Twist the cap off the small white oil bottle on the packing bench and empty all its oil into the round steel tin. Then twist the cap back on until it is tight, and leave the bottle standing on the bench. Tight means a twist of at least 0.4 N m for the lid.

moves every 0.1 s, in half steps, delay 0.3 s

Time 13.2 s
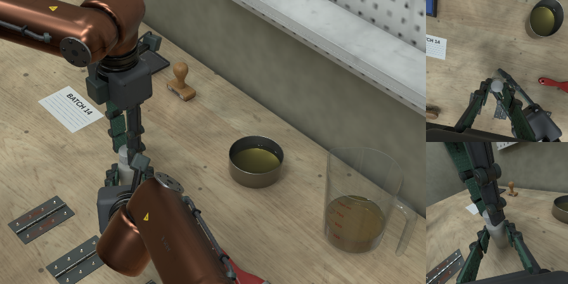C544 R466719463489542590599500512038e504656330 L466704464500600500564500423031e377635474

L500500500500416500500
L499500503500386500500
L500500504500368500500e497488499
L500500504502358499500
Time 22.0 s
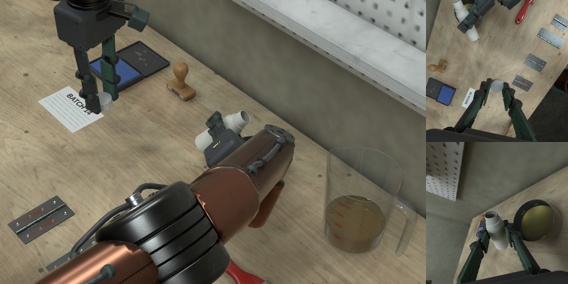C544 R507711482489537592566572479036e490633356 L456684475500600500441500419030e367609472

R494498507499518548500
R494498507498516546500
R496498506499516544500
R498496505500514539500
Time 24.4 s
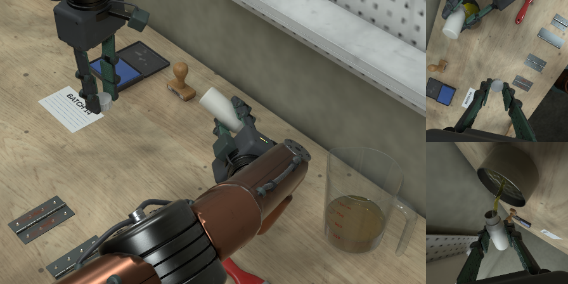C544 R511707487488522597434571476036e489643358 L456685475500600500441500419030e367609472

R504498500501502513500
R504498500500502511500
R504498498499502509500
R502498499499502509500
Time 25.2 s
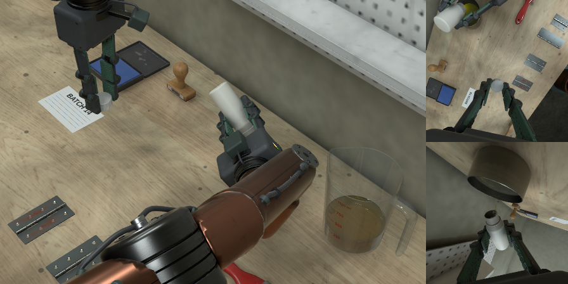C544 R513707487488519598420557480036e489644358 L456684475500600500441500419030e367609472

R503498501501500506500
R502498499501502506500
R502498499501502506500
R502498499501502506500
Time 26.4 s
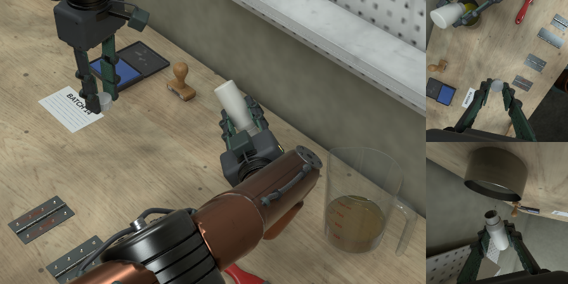C544 R514707487488517598415549481036e489646359 L456684475500600500441500419030e367609472

hold
R493498499499498487500
R487500499499496472500
R480502498498490451500
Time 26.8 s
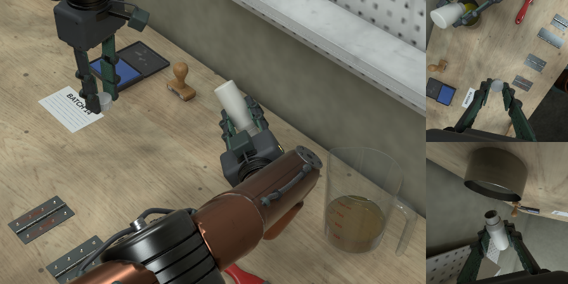C544 R514707487488517598415549481036e489646359 L456684475500600500441500419030e367609472

R474506496498486435500
R472508495496482425500
R472512495496482421500
R475512493496480419500
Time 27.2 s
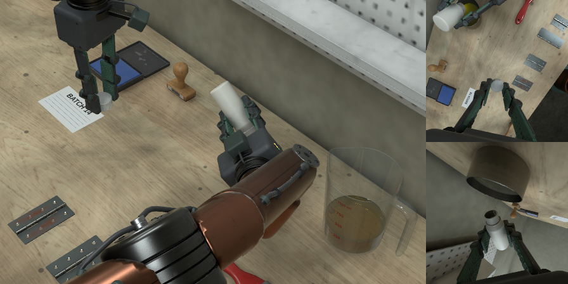C544 R512707487488520597424562478036e489643358 L456684475500600500441500419030e367609472

R479514492496478419500
R483514490496476419500
R486514488498474418500
R490512487498474420500
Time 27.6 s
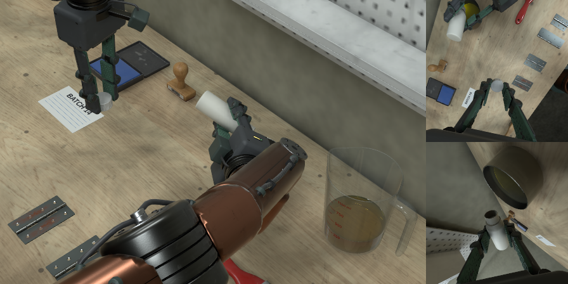C544 R508709486488526596459587472036e490640358 L456684475500600500441500419030e367609472

R494508487500474419500
R498504486501472421500
R501502487503472420500
R505498487503470420500
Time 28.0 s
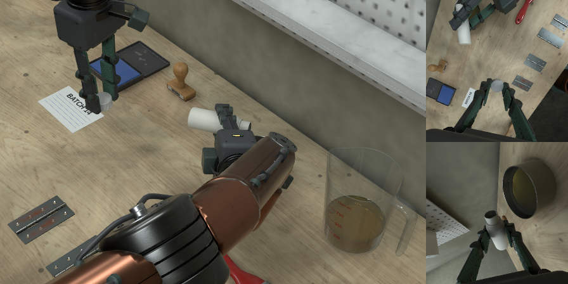C544 R506711484488533594510594468036e490637357 L456685475500600500441500419030e367609472

R505498487503470420500
R493492483503470420500
R474490476502470423500
R437486466502468423500
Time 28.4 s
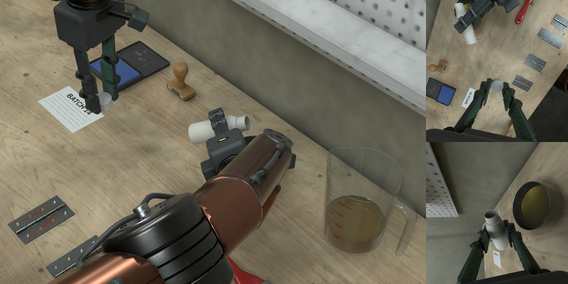C544 R506712483488535593548584474036e491636355 L456684475500600500441500419030e367609472

R404486454502466423500
R374488445503466425500
R358494437502466429500
R350508436502468434500
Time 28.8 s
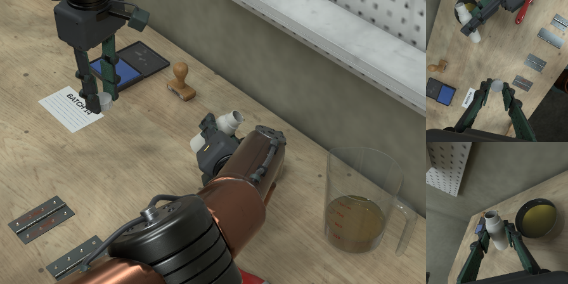C544 R502710479489539592582556486036e495632349 L456685475500600500441500419030e367609472

R358522437503470440500
R383538450503476451500
R417546464505484465500e515606459 L504502494
R452544479504490479500e506590473 L524516470
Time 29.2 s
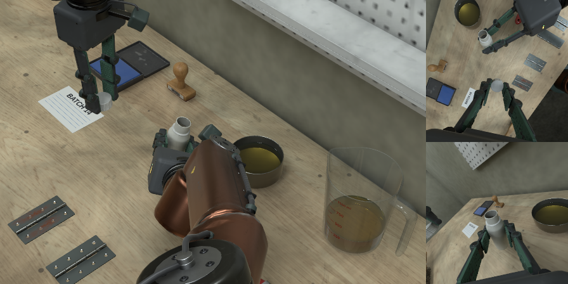C544 R477711468489542590598517504036e502639335 L456684475500600500441500419030e367609472

R476538489 L548536445
R489524494 L558566433
R497514497 L554584438
L535572459
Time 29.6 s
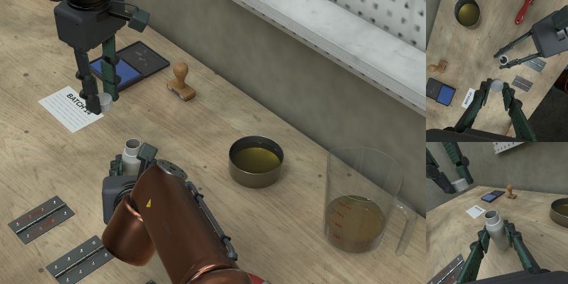C544 R467717464489542590599501512036e504653330 L458685473500600500441500419030e370610471

L517544478
L506516493
hold
hold
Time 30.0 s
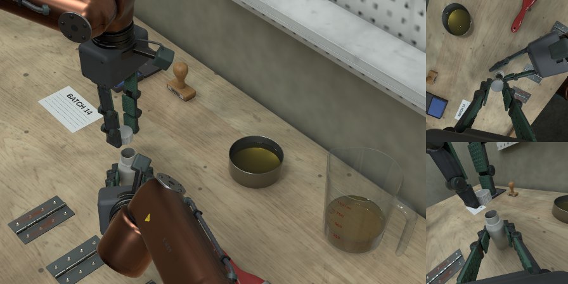C544 R466719463489542590599500512036e504656329 L466697464499600500441500419030e378615469

hold
hold
hold
L498500501
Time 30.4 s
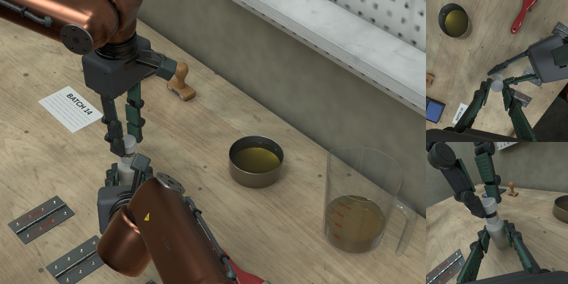C544 R466719463489542590599501512036e504656330 L466698464500600500441500419030e378616469

hold
hold
L500500500
L499508498
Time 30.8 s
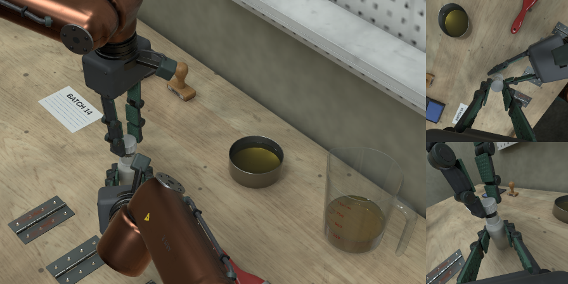C544 R466719463489542590599501512036e504656329 L466698464500600500441500419030e378616469

L500516496
L498524496
L498524496e506506499
L499522498e506502498
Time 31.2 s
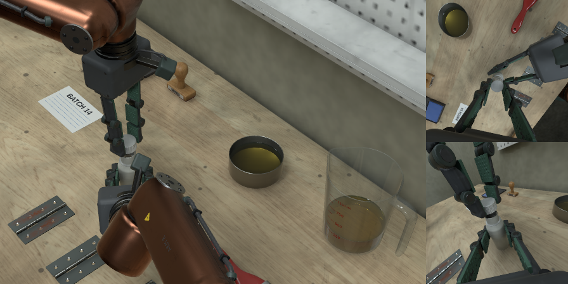C544 R466719463489542590599500512036e504656329 L466699464500600500441500419030e378616469

L499516498500502500500e504502498
L500510500500516500500
L500506500500538500500
R500500500500500500500 L500504500499572498500
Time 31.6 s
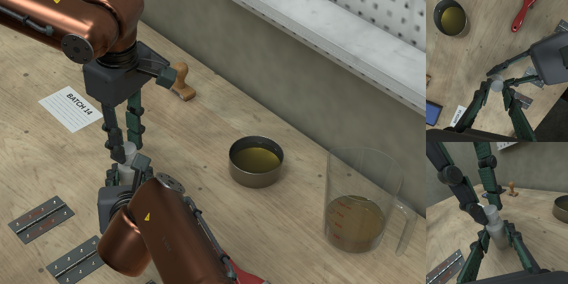C544 R466719463489542590599500512036e504656329 L466703463500600500441500419030e379617469

L500504500499604498500
L500504500499626498500e491518510
L499504498500636500500
L499504498500638500500
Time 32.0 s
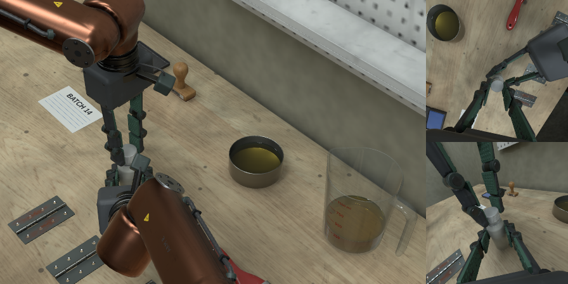C544 R466719463489542590599500512036e504656329 L466703463500600500424500435030e379619470

L499504498500640500500
L497504499500640500500e495520509
L497502499498642501500
L497502499498642501500
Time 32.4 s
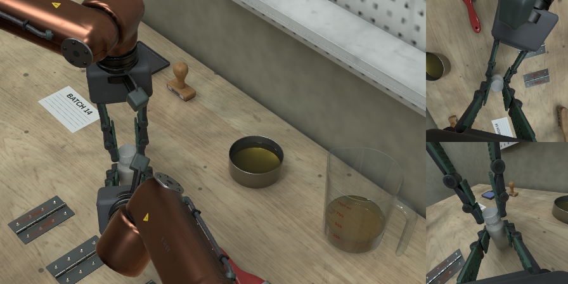C544 R466719463489542590599500512036e504656329 L466703463500600501400500500030e378622471

L497502499498642501500
L497502499500640500500e496516506
L497502499500640500500
L497502499500640500500
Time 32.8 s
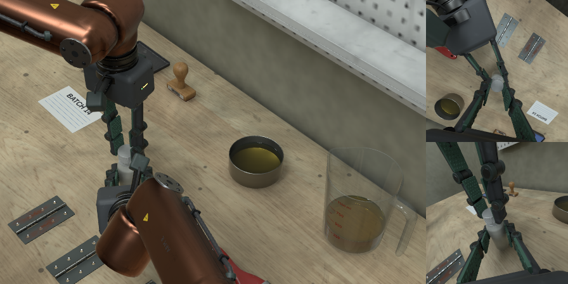C544 R466719463489542590599500512036e504656329 L466703463500600500428500569030e378625472

L498502501500640500500
L498502501500640500500e502516506
L498502501500640500500
L498502501500640500500
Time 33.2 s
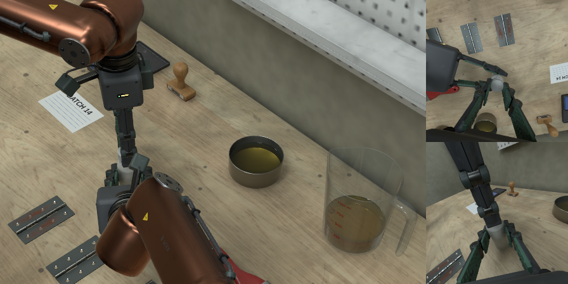C544 R466719463489542590599500512036e504656330 L466704463501600500504500600030e377628473

L498502501500640500500e501510502
L498502501500638500500
L498502501500638500500
L498502501500638500500
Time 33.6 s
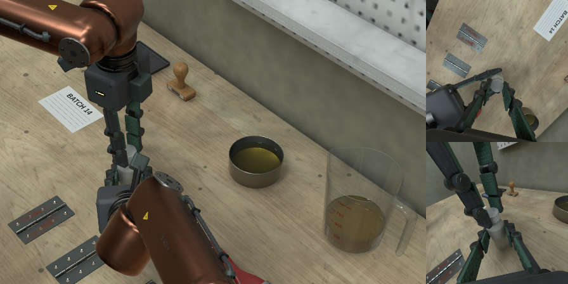C544 R466719463489543590599500512036e504656330 L466704463500600500565500576030e377631474

L498502501500640500500e501512502
L498502501500640500500
L498502501502636499500
L500502500502610499500
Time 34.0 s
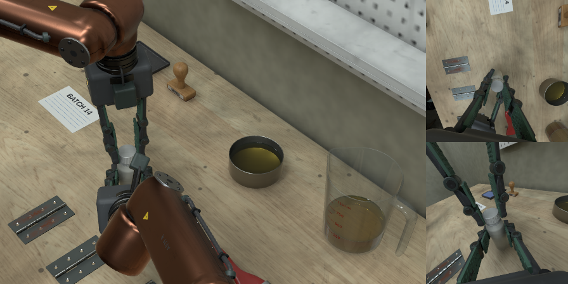C544 R466719463489543590599500512036e504655330 L466704463500600500599500512030e377633474

L500502500500582500500
L500502500500550500500
hold
hold
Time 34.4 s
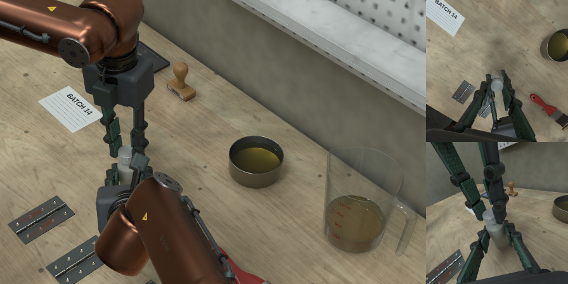C544 R466719463491542590599500510036e504657329 L466704463500600500583500444030e377634474

hold
hold
hold
L497502499501506502520
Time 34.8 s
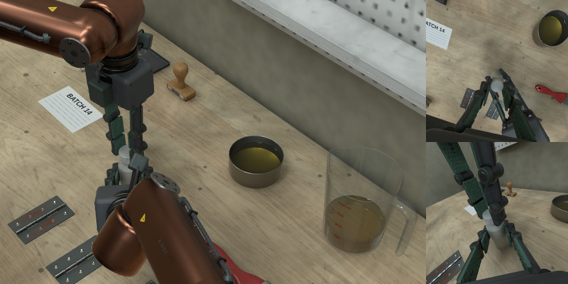C544 R467719463492543590600500509036e503658329 L466704463500600500577500436030e377635474

hold
hold
hold
hold
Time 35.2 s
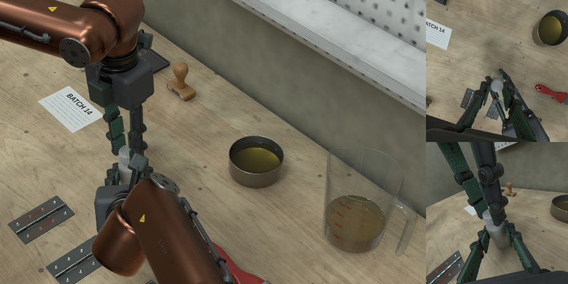C544 R466719463489542590599500512036e504656329 L466704463500600500576500435037e377635474

hold
R497500499500500500539 L500496500499500498525
L500488500
R499498498 L500476500
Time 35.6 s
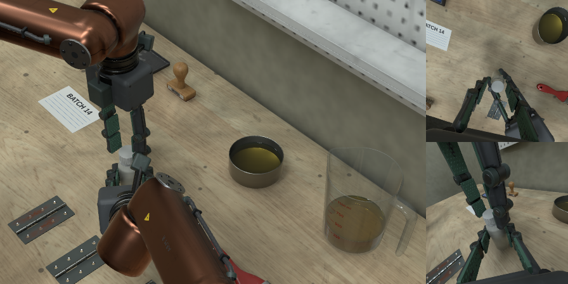C544 R466719463489542590599500512036e504656329 L466704463500600500575500434050e378635474

R501492491 L500458500500500500500e498472496
R502486480 L499442498
R503480462 L500424500
R504472448 L499412498
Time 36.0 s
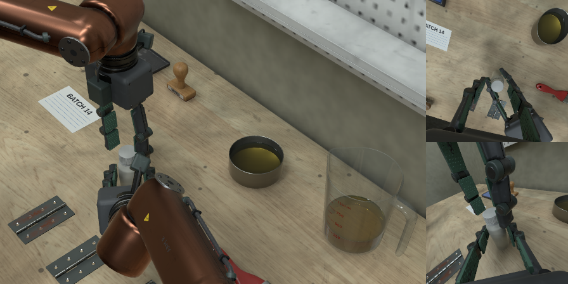C544 R466720463489542590599500512053e504656329 L466702463500600500575500434070e377633474

R506460434 L500404500
R508450427 L499404498
R508440423 L499416498
R507438425 L497434499
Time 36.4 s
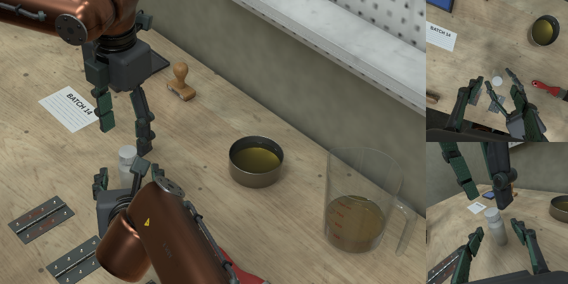C544 R467716457489542590599500512075e506653322 L466691463500600500575500434075e377627473

R505442437 L499460498
R505454450
R503470471 L500494500
hold
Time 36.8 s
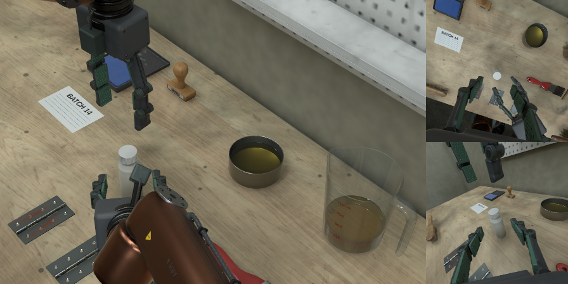C544 R468707446489542590599500512075e508645311 L466678463500600500575500434075e377622472

hold
hold
hold
hold
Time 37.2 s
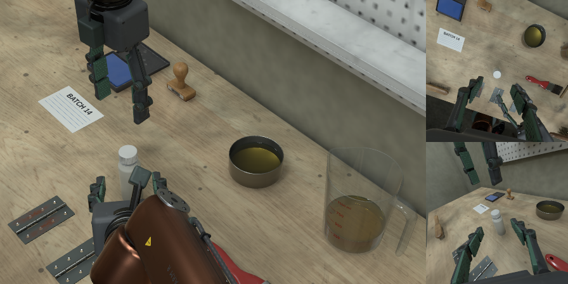C544 R469703441489542590599500512075e508641307 L466677463500600500575500434075e378622471

hold
hold
hold
hold
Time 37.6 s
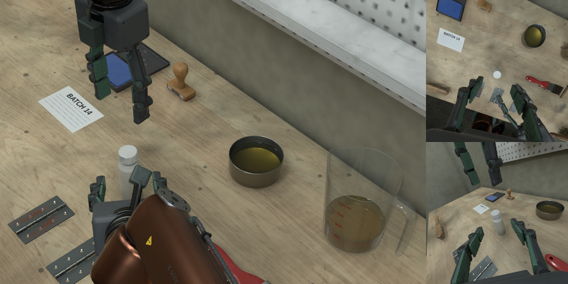C544 R469703441489542590599500512075e508641307 L466677463500600500575500434075e378622471

hold
hold
hold
hold
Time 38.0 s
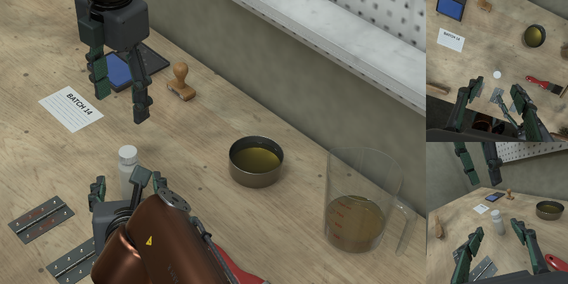C544 R469703441489542590599500512075e508641307 L466677463500600500575500434075e378622471

hold
hold
hold
hold
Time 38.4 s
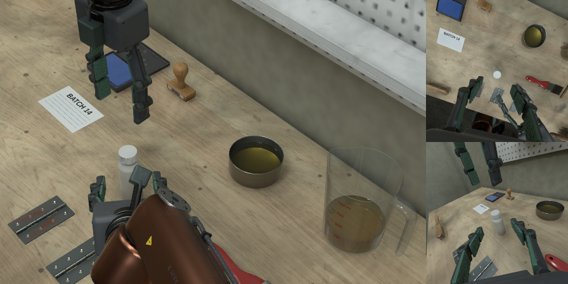C544 R469703441489542590599500512075e508641307 L466677463500600500575500434075e378622471

hold
hold
hold
hold
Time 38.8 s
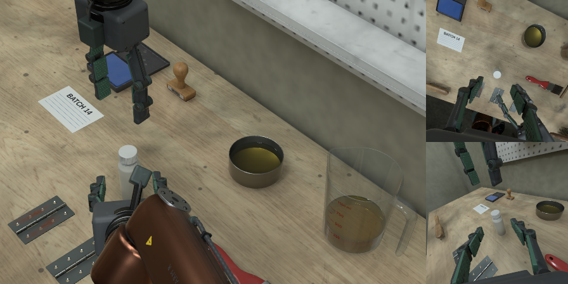C544 R469703441489542590599500512075e508641307 L466677463500600500575500434075e378622471

done
